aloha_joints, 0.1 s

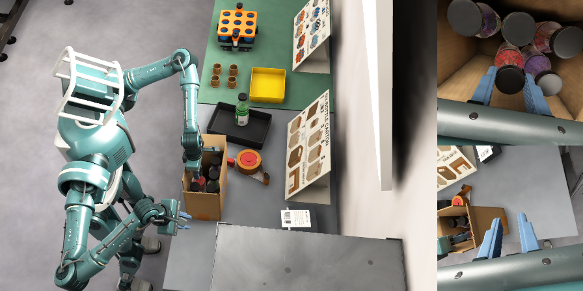R joints 72 84 -45 126 98 -79 49, 410 -295 1222, 48 30 -82, 0 -94 -35, 24. L joints 117 11 -120 106 108 -62 83, 396 10 1060, 6 1 -100, -2 -100 -1, 39. Torso joints 498. Base. Camera 631 -1033 2703, -8 58 -81, 99 11 -2
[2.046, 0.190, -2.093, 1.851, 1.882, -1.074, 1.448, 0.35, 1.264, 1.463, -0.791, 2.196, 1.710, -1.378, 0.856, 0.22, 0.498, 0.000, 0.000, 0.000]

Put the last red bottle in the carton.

[2.022, 0.180, -2.109, 1.849, 1.854, -1.054, 1.463, 0.26, 1.264, 1.464, -0.791, 2.197, 1.711, -1.378, 0.856, 0.22, 0.498, 0.000, 0.000, 0.000]
